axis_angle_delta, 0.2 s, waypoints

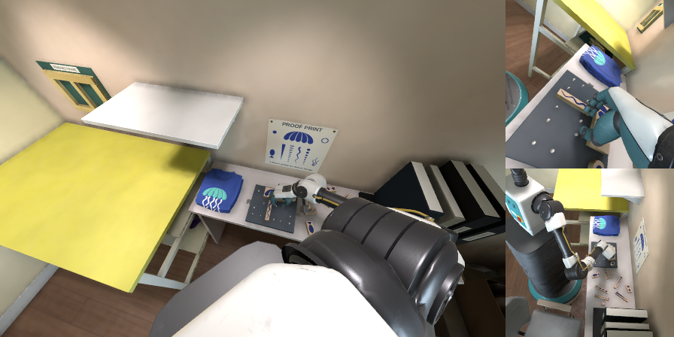R 286 -361 65, 1 2 -100, 78 62 2, 27, tips 15 26 124, 24 68 125, 7 67 125, -10 41 63, -22 40 57. Base. Head -34 52. Camera 55 -48 806, 51 -35 -79, -57 -82 0

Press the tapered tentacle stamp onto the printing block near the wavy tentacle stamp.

position: -1.0 -5.3 -0.1; rotation: -0.07 0.05 -1.00 4.5; gripper: 2.7; thumb: 0.0 0.0 0.0; middle: 0.0 0.0 0.0; ring: 0.0 0.0 0.2; little: 0.0 0.0 0.0
base: 0.0 0.0 0.0
head: 0.2 -0.1
